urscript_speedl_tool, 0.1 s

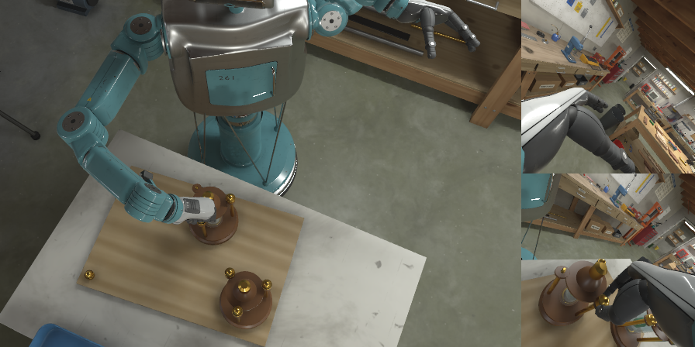R -140 1269 455, -1 100 0, 99 1 16, 8, tips 15 30 124, 16 63 125, 6 43 68. L 410 937 720, 37 15 -92, -89 -23 -40, 96, tips 15 12 123, 21 -106 124, 4 -106 125. Camera 1437, 0 91 42, 100 0 0

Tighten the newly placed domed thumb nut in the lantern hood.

speedl(in_tool([-0.005, -0.002, 0.001, 0.03, 0.01, 1.87]), a=5) # right
rq_move(255) # right
set_thumb([0.000, 0.000, 0.000]) # right
set_index([0.000, 0.000, 0.000]) # right
set_middle([0.000, 0.000, 0.000]) # right
speedl(in_tool([0.000, 0.000, 0.001, 0.00, 0.00, 0.00]), a=5) # left
rq_move(0) # left
set_thumb([0.000, 0.000, 0.000]) # left
set_index([0.000, 0.000, 0.000]) # left
set_middle([0.000, 0.000, 0.000]) # left
